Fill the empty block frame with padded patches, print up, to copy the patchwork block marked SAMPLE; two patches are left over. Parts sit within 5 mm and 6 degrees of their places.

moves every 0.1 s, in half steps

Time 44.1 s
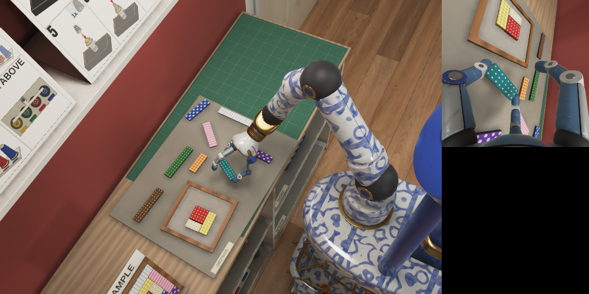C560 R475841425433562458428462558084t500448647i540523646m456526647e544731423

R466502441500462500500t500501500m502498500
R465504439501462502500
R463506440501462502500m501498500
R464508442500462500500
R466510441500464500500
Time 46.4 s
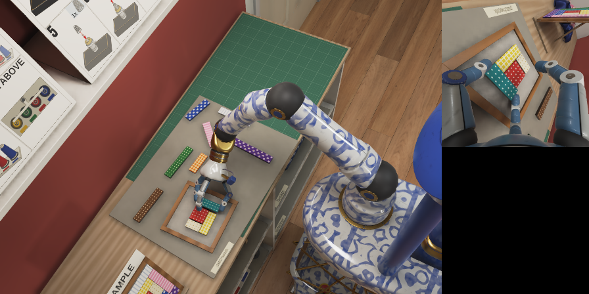C560 R459850398467561428407466513085t500447647i540523646m455526647e523747421

R498506496
R499504498
R499506498
R500506500
R500504500
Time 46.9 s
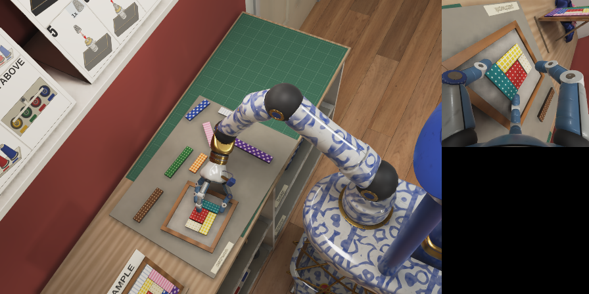C560 R459852398467561428407466513084t500447647i540523646m456526647e522748421

hold
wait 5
Rt500501500m500499500
R499500498t500499500m501500500
R499498498i501501500m499501500
R499494498t500498500i502501500m498501500
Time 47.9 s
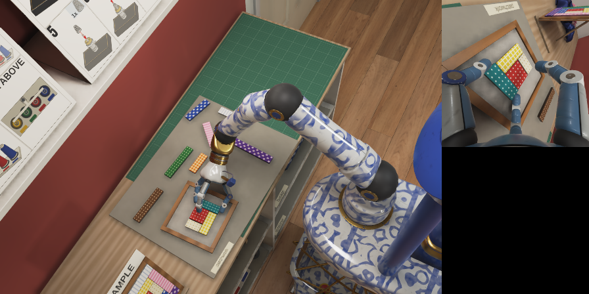C560 R459852398467561428407466513085t500446647i540523646m457527647e522748421

R500488500t500498500i503502500m497501500
R501482502t500497500i504502500m497501500
R500474504500502500500t500492500i511507500m492503500
R499468510500506500500t500487500i515509500m488506500
R497464529500516500500t500484500i517510500m485508500
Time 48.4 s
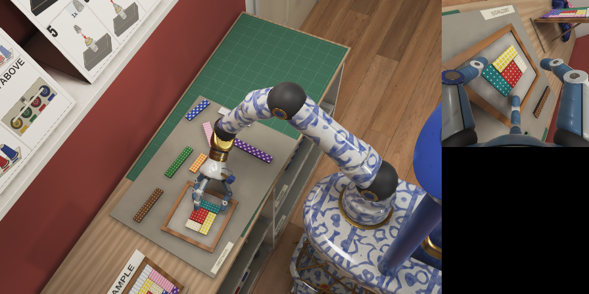C560 R459847399466561429407466515104t500438647i550529647m449531647e525744419

R496464548500528500500t500485500i515508500m486507500
R495472562501536502500t500492500i509505500
R494480565501536502500
R493488567501536502500
R493490567499538503500t500501500
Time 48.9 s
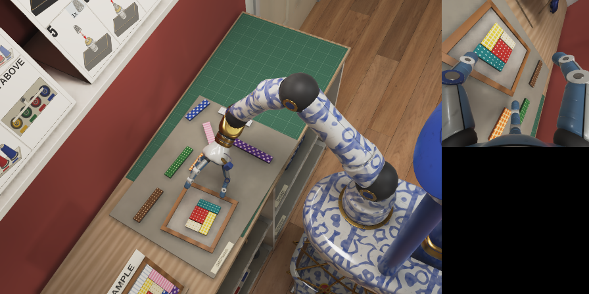C560 R457840412448561440414465538135t500424647i565537647m435538647e532738421

R495492566501540502500
R495492566501538502500
R494494565501538502500
R495496566501538502500
R497498565501538502500
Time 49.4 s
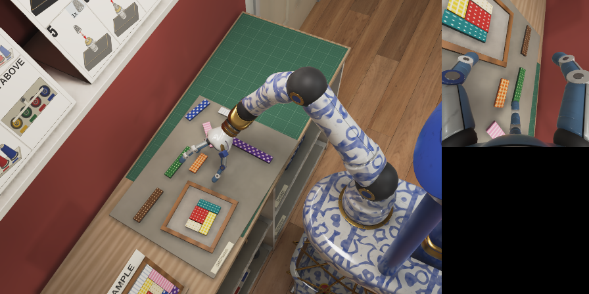C560 R455838432429560464435464567134t500425647i565537647m435538647e536736423

R495498566503538501500
R495498566503538501500
R497498565503538501500
R497500565503540501500
R495500566503540501500
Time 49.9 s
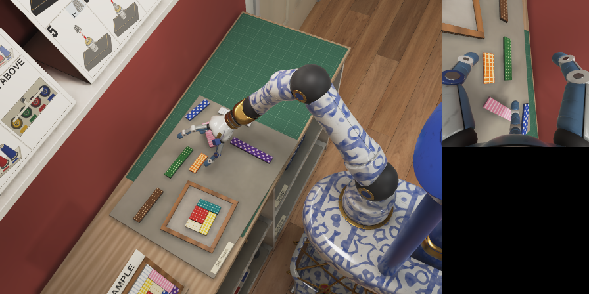C560 R453838449421559488459463583134t500425647i565537647m435538647e538735424

R495502566503540501500
R497502565503538501500
R496502564503538501500
R494502565503538501500
R495504566503540501500
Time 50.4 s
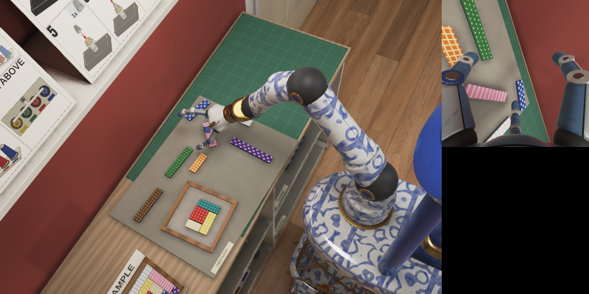C560 R452838469421559519493461592134t500425647i565537647m435538647e536736423

R495504566503540501500
R497506565504540500500
R497506565504538500500
R496508564504538500500
R496510564503538501500e451532468
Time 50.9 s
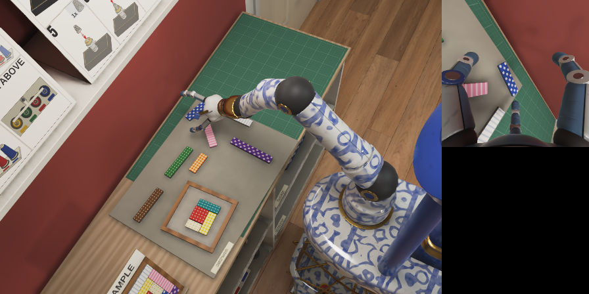C560 R452840487432558545524460588134t500425647i565537647m435538647e528741419

R494512553502532499500
R495512541504526498500
R499510528504518500500
R497510515503510501500
R499506507
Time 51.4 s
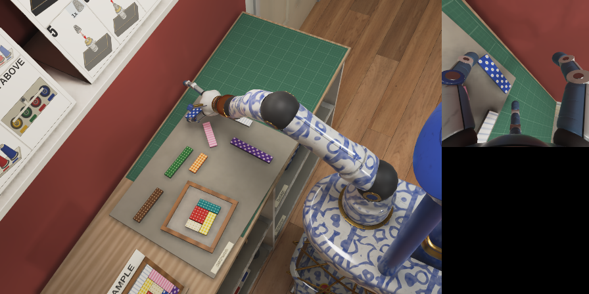C560 R451843497442557558541459581134t500425647i565537647m435538647e519748414

hold
hold
hold
hold
hold
hold
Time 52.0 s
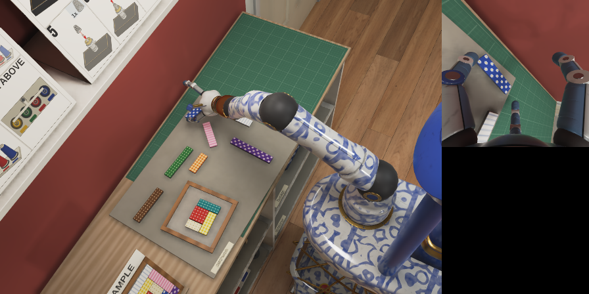C560 R451843497443557558542459581134t500425647i565537647m435538647e519748414

R492504507
R484508513498502501500
R479518516
R481522515499500503500
R490524510
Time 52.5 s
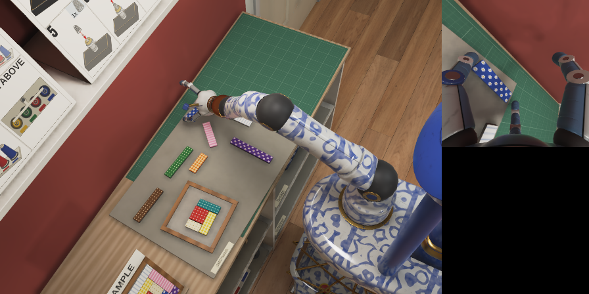C560 R447847500442557558543460581134t500425647i565537647m435538647e517753417

R496518505
R499510498
R499504498
R497502495
R493502492
